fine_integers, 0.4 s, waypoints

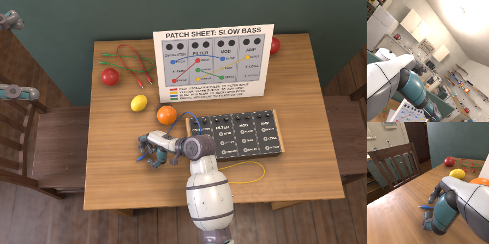R 731 78 21, -54 32 -78, 52 86 -1, 12, tips 24 35 134, 26 81 135, 9 55 93. L 679 205 701, 70 -70 -16, -71 -69 -13, 119, tips 21 13 152, 30 -130 154, 6 -130 154. Base. Camera 535 -169 1154, 32 15 -94, 42 -91 0
73063,7757,2101,-6643,-23811,-2250,1212,2382,3516,13360,2585,8060,13543,883,5476,9263,67893,20518,70116,19001,-9381,17119,11900,2137,1350,15194,2994,-12957,15361,578,-13007,15449,0,0,0

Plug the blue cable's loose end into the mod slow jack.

72549,9501,48,-6608,-23769,-2334,1229,2375,3526,13359,2579,8005,13532,883,5479,9278,67891,20495,70110,19000,-9382,17118,11900,2133,1348,15195,2994,-12955,15362,578,-13005,15450,-2,12,-2
